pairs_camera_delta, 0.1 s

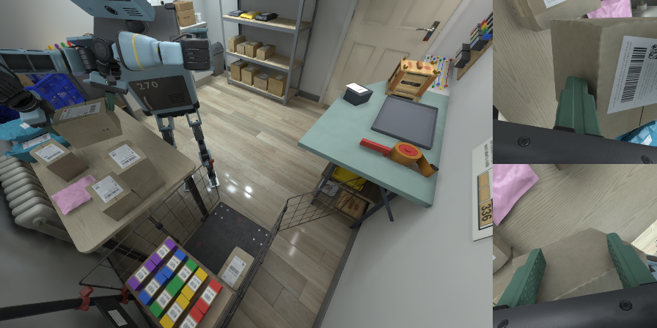R -730 -150 665, -24 33 91, -45 -87 20, 66. L -559 -236 718, -35 79 50, -87 -9 -48, 0. Base. Camera 1490, -2 -64 -77

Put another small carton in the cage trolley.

R: position x=+3 y=-2 z=+0 rotation rx=+0.0 ry=-0.3 rz=-0.1 grip=-1 | L: position x=-2 y=+0 z=-3 rotation rx=-0.6 ry=-0.5 rz=+0.6 grip=+1 | base forward=+6 left=+6 turn_left=+0.8
